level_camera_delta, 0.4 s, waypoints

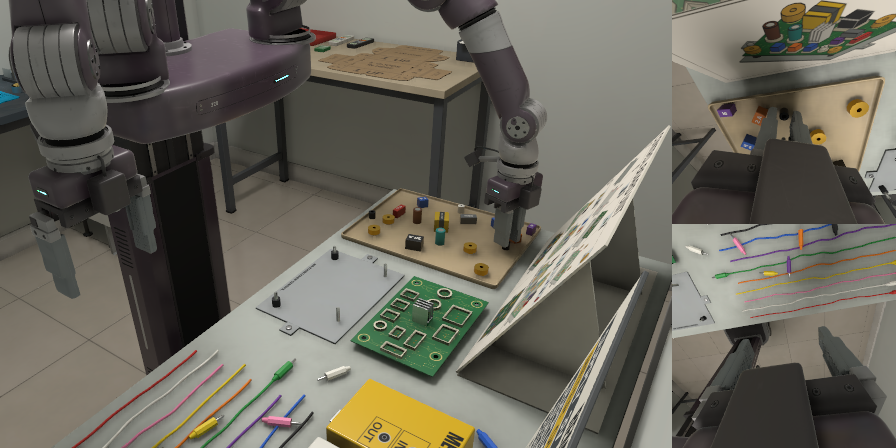R -264 362 560, 0 100 1, -57 1 -82, 94. L 306 575 950, 0 100 0, -82 0 -58, 21. Base. Camera 606, -1 50 87, 100 2 0

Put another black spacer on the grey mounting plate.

R500500500 L500511500500500500501 B500500500
